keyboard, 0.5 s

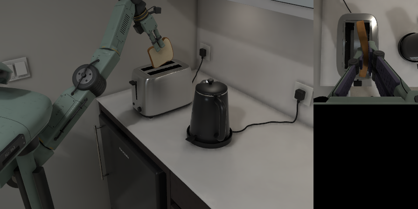R -11 465 1372, 40 88 25, 54 0 -84, 7. Camera 1685, -2 48 88, 100 3 0

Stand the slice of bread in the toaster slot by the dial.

> d1 f1 w1
